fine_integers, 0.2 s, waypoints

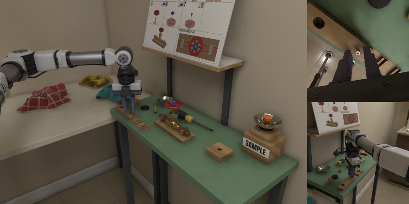R 748 36 37, 0 -1 -100, 61 -79 1, 22. Camera 161 -648 485, 66 62 -42, 67 -74 -4
74819,3580,3729,29617,10092,-33,2154

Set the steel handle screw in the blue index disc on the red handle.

74818,3580,3738,29617,10086,-36,0
